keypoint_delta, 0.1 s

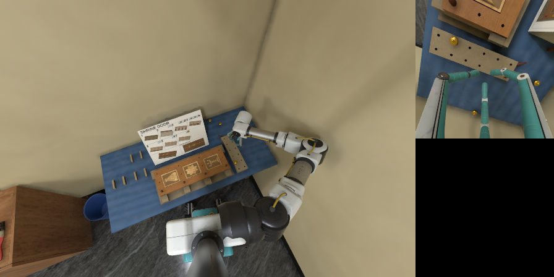R 193 1129 516, 0 100 0, -24 0 97, 30, tips 0 -21 199, 19 11 200, -19 11 200. Base. Camera 1235, 0 90 43, 100 0 0

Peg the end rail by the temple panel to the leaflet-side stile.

R498501504500499504502499495i499500500m500500500
